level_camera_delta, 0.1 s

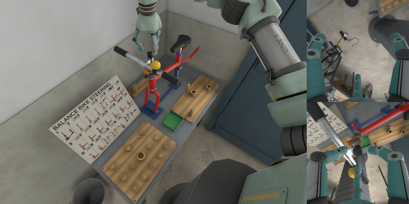R -27 419 565, 0 100 0, 100 0 -9, 53, tips 0 -35 147, 30 17 147, -30 17 146. L -305 303 -157, 0 100 0, 57 0 82, 142, tips 0 82 147, 71 -41 147, -71 -41 147. Base. Camera 897, -3 82 57, 100 3 0

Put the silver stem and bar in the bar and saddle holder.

R500500501500564500501t500499500i500500500m499500500 L500500500 B500500500
